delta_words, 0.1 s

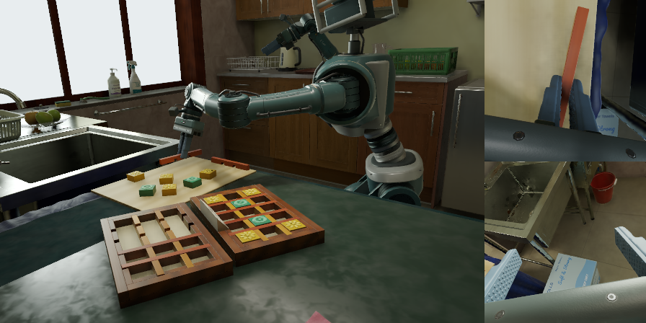R 102 40 1704, -85 51 10, 18 11 98, 110. L -216 350 1232, -27 94 -22, -65 -1 76, 11. Base. Camera 391, -1 30 95, 100 4 0

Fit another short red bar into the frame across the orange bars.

R right 0 L right 1 up 38 near 4 tipaway 0 close 11 B500500500
